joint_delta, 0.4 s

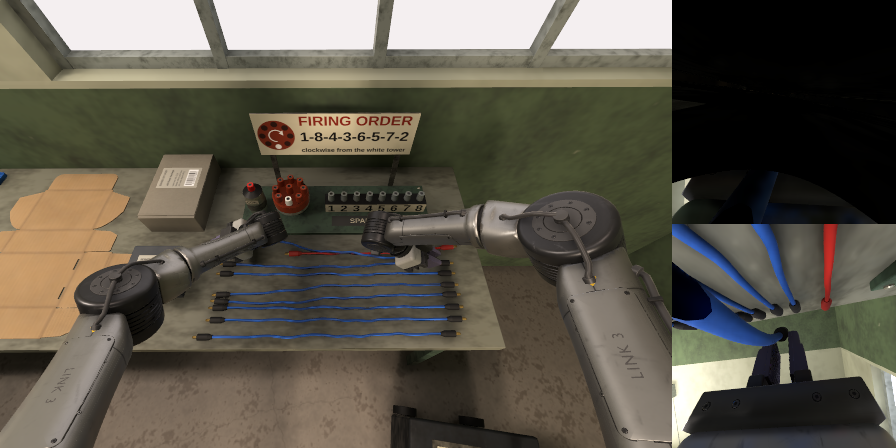R joints 85 14 -130 77 78 -100 -16, 532 -234 66, -9 -80 -60, 99 -11 0, 14. L joints 63 20 -97 56 36 -110 -41, 582 314 24, -7 88 -47, -100 -8 0, 23. Torso joints 395. Base. Head 0 58. Camera 229 0 710, 53 0 -85, 0 -100 0

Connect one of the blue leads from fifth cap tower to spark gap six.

R500500500500500500500486 L498488507481506493504500 B500500500
